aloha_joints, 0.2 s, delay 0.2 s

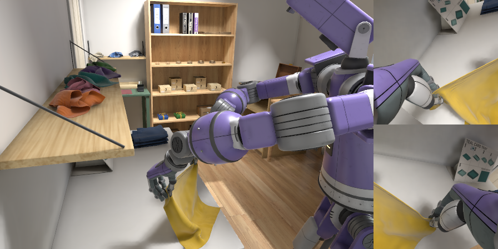R joints 79 34 -83 106 39 -80 92, 490 -63 989, -4 16 -99, 96 -25 -8, 0, tips 16 43 124, 22 52 126, 4 46 125, -13 47 122. L joints 106 41 -119 84 87 -32 31, 556 156 990, -12 -11 -99, -94 34 8, 0, tips 17 -39 125, 21 -53 126, 5 -43 123, -13 -47 121. Torso joints 526. Base. Camera 426 844 1460, 10 -94 -33, -99 -11 2
[1.843, 0.711, -2.079, 1.475, 1.519, -0.558, 0.540, 0.00, 0.017, -0.039, 0.125, 0.021, -0.053, 0.126, 0.005, -0.043, 0.123, -0.013, -0.047, 0.121, 1.373, 0.599, -1.454, 1.848, 0.680, -1.400, 1.598, 0.00, 0.016, 0.043, 0.124, 0.022, 0.052, 0.126, 0.004, 0.046, 0.125, -0.013, 0.047, 0.122, 0.526, 0.000, 0.000, 0.000]

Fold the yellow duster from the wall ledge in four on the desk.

[1.711, 0.588, -2.021, 1.231, 1.602, -0.498, 0.391, 0.00, 0.020, -0.075, 0.106, 0.019, -0.029, 0.115, 0.005, -0.037, 0.119, -0.013, -0.048, 0.121, 1.346, 0.569, -1.491, 1.671, 0.626, -1.248, 1.547, 0.00, 0.020, 0.076, 0.106, 0.018, 0.028, 0.115, 0.005, 0.038, 0.119, -0.013, 0.048, 0.122, 0.526, 0.000, 0.000, 0.000]
